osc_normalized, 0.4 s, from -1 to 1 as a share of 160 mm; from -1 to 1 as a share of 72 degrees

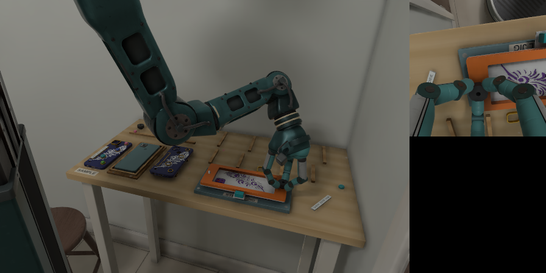R 469 -64 51, -1 0 -100, -12 99 0, 19, tips 0 -15 150, 14 8 151, -19 11 152. Base. Camera 28 -495 483, 40 80 -46, 89 -45 0

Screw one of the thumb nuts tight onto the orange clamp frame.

[-0.001, 0.001, -0.001, -0.005, 0.000, -0.062, 0.90, 0.000, -0.036, 0.031, 0.043, 0.028, 0.059, -0.044, 0.029, 0.057, 0.000, 0.000, 0.000]
